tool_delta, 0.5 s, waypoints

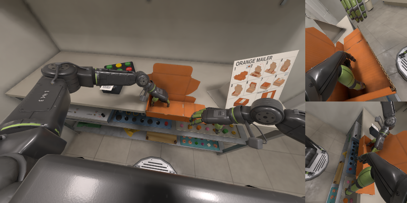R 242 460 186, 3 100 1, -91 3 40, 96, tips 15 -12 123, 21 106 124, 4 107 125, -12 107 121, -28 104 102. L 48 527 358, 0 100 -1, -100 0 7, 55, tips 15 1 125, 15 -94 126, 6 -43 74, -10 -41 66, -21 -39 60. Base. Head 8 54. Camera 1408, 0 81 59, 100 0 0

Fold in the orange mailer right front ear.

R519458545500500499500t500500500i500500500m500500500r499500500l500500500 L500500500500500500501t500500500i500499500m500500500r500500499l500500500 B500500500
